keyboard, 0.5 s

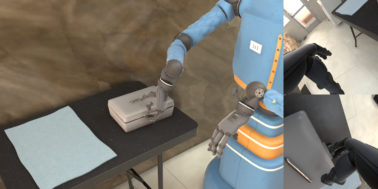R 9 802 1161, -79 54 28, 33 77 -55, 61, tips 17 8 124, 27 87 125, 6 84 124, -13 41 66. L 293 808 939, 0 100 0, 82 0 57, 96, tips 17 13 122, 29 -106 123, 6 -107 125, -18 -107 121. Camera 895, 0 54 84, 100 1 0

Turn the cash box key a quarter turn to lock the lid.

R> d7 f8 s11 x1 middle 0 2 1
